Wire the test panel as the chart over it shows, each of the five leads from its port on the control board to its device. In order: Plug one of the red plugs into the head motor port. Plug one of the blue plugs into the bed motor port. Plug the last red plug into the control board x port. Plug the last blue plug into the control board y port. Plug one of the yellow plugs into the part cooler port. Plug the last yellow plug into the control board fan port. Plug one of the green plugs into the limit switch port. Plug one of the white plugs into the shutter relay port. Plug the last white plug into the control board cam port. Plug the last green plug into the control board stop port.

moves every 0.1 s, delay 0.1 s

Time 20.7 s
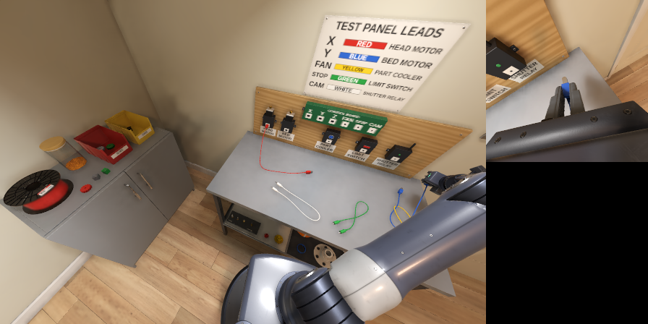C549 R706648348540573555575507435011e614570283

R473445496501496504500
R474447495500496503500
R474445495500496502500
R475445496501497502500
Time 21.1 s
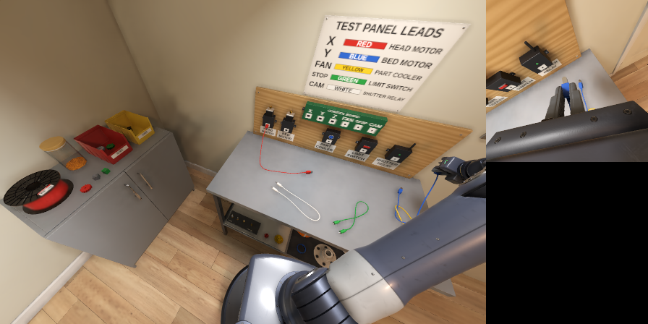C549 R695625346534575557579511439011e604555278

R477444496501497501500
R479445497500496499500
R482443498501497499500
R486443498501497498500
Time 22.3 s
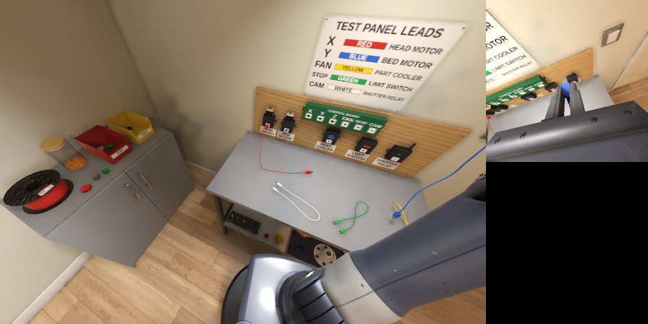C549 R678550344537566565585503448011e584538270

R493471496501500497500
R496485498
hold
hold
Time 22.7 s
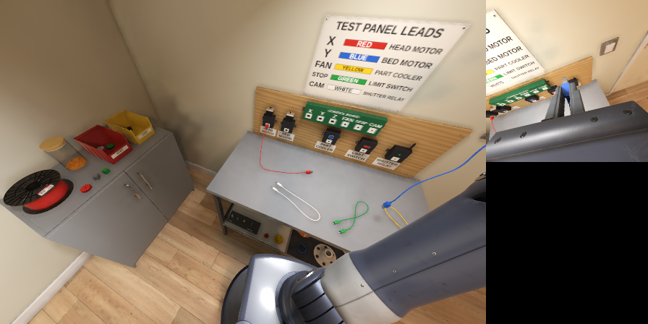C549 R675539343540564565585500448011e584537270

hold
hold
hold
R500500499
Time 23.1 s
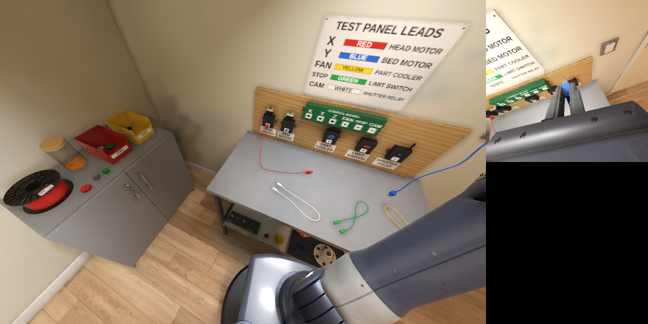C549 R676539343540564565585500448011e584537270

hold
hold
hold
hold
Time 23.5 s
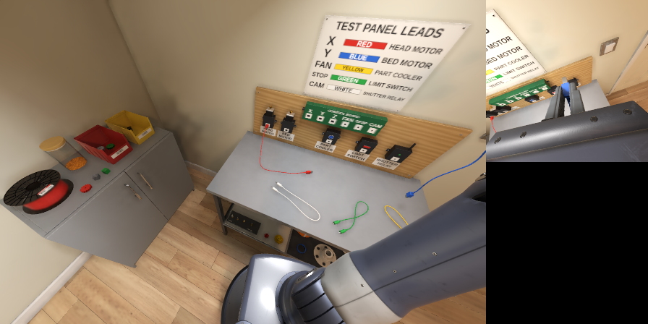C549 R676540343540564565585500448011e584537270

hold
hold
hold
hold
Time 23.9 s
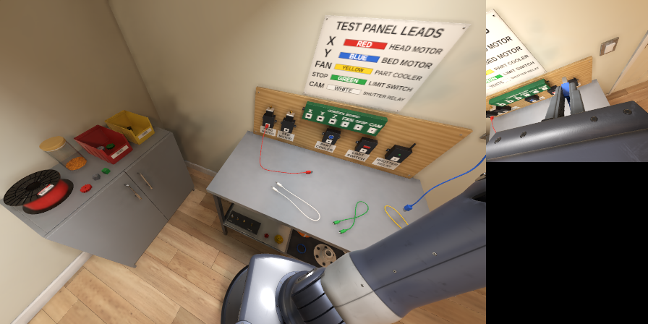C549 R676540343540564565585500448011e584537270

hold
hold
hold
hold
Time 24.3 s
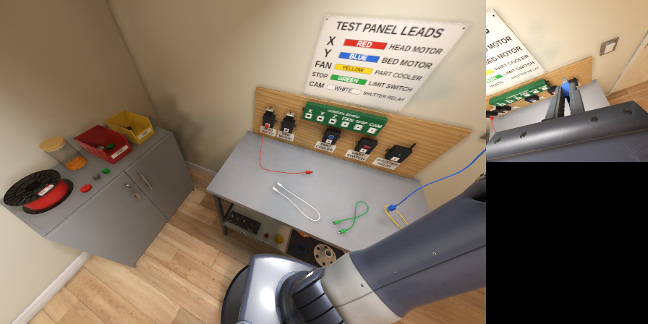C549 R676540343540564565585500448011e584537270

hold
hold
hold
hold
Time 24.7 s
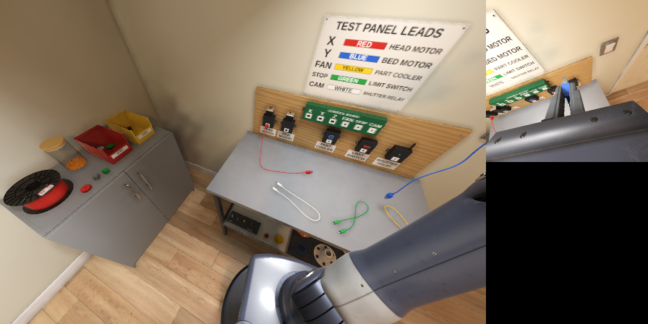C549 R676540343540564565585500448011e584537270

hold
hold
hold
hold
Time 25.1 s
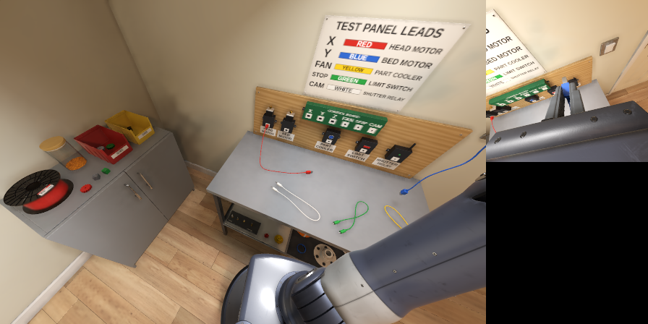C549 R676540343540564565585500448011e584537270

hold
hold
hold
hold
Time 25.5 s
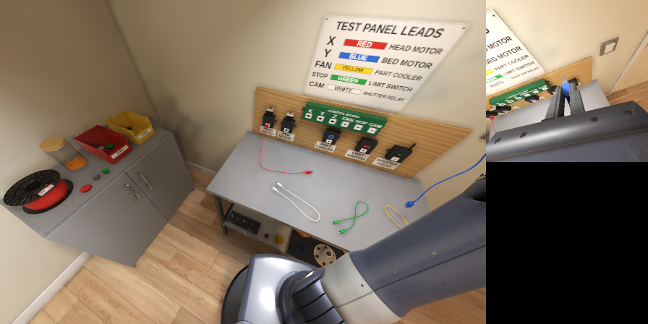C549 R676540343540564565585500448011e584537270

hold
hold
hold
hold
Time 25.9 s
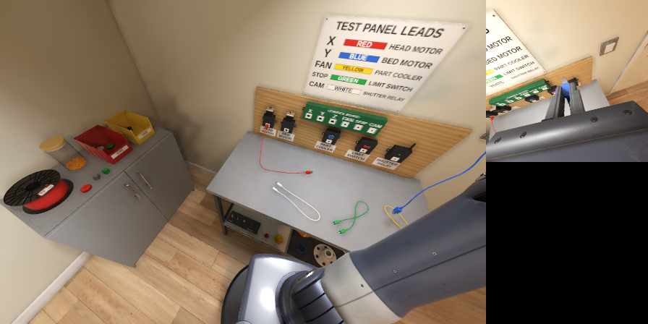C549 R676540343540564565585500448011e584537270

hold
hold
hold
hold
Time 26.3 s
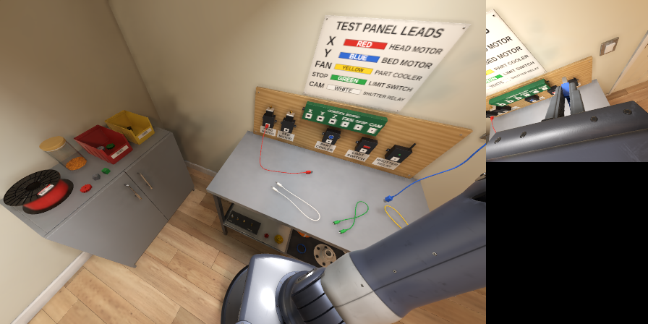C549 R676540343540564565585500448011e584537270

hold
hold
hold
hold
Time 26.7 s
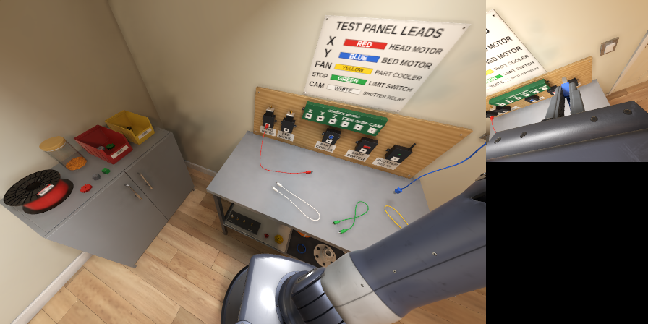C549 R676540343540564565585500448011e584537270

hold
hold
hold
hold
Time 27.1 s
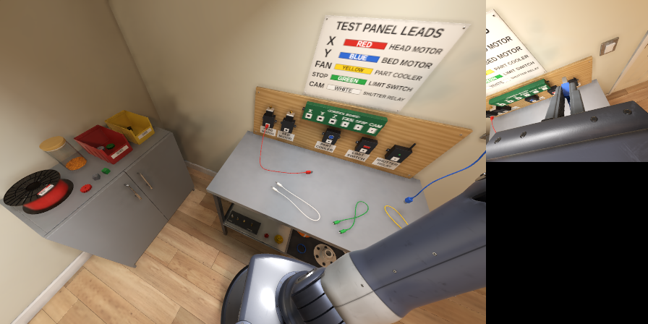C549 R676540343540564565585500448011e584537270

hold
hold
hold
hold
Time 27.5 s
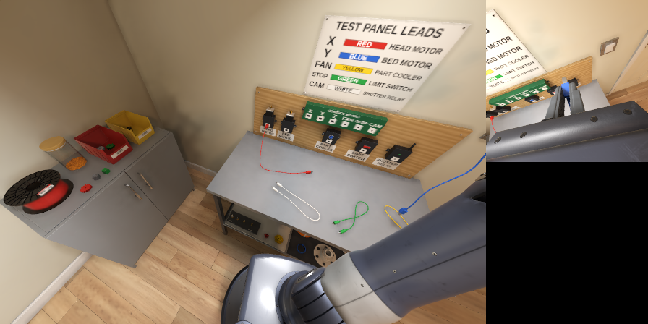C549 R676540343540564565585500448011e584537270

hold
hold
hold
hold
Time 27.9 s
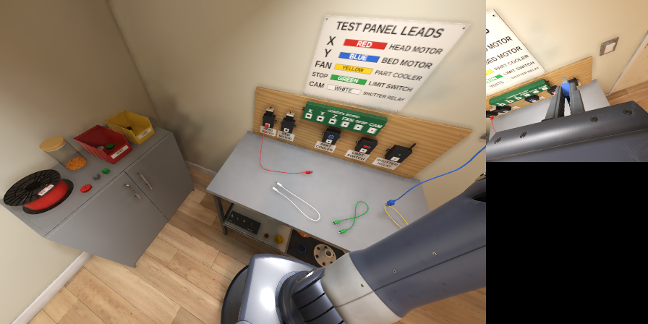C549 R676540343540564565585500448011e584537270

hold
hold
hold
hold
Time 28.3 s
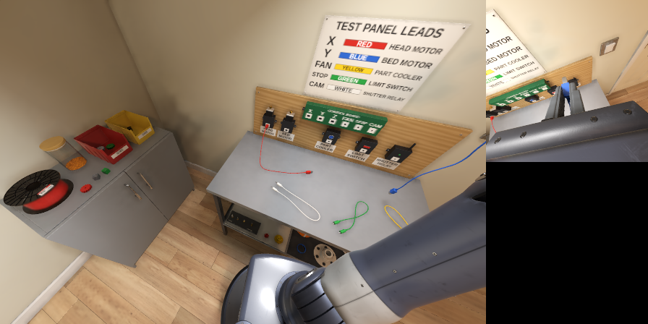C549 R676540343540564565585500448011e584537270

hold
hold
R485501504502496502500
R469504509504493505500
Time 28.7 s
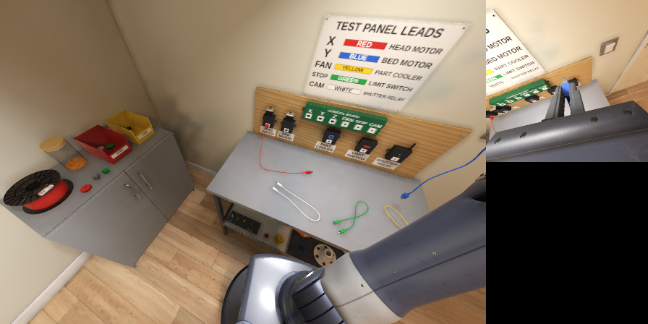C549 R675540343539564566586501449011e584537269

R456505512505490508500
R449508513506489511500
R446512513507488512500
R447516513508489513500
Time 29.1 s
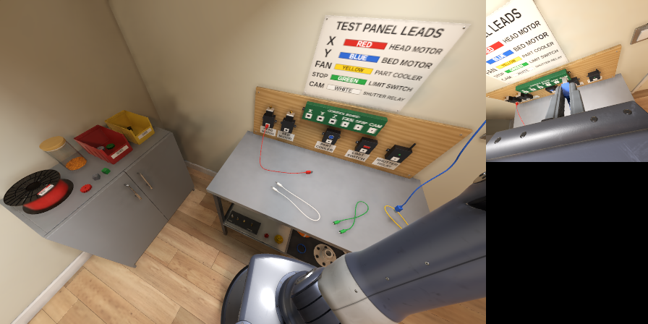C549 R656543349521562576591516462011e575533266

R451522513508490515500
R454528513507490517500
R460533513506491518500
R466537513506493518500
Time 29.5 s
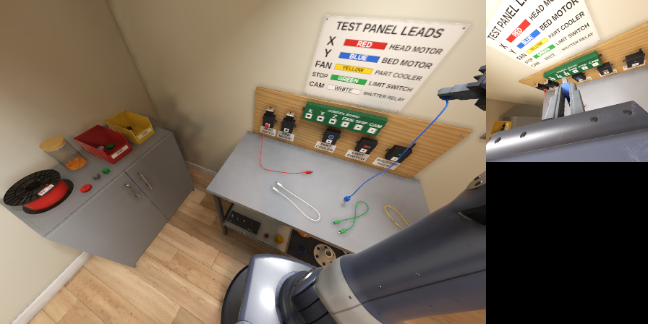C549 R636553355496554584589540479011e566529262

R471541514505495519500
R477543513504497519500
R481544514504498520500
R482544515503498519500
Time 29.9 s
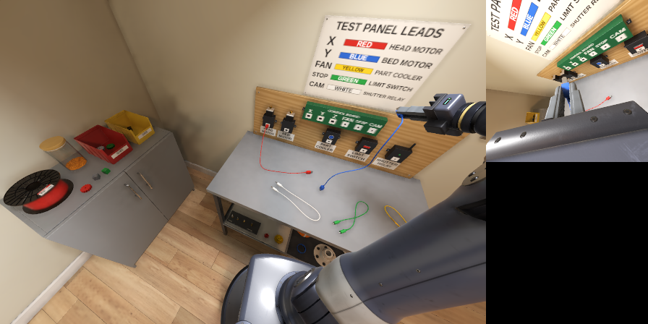C549 R624572361477543587576564488011e568530264

R481543519503498519500
R482539523504499518500
R481537527505500517500
R481534530505500515500
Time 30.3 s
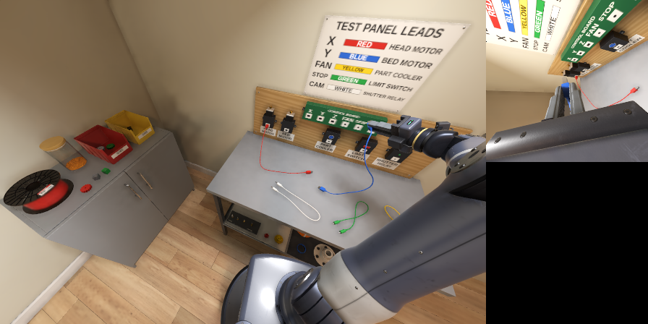C549 R616590371464529589554584494011e575534272

R481531533504500513500
R481529535504500512500
R480527536504500511500
R479526537504500510500
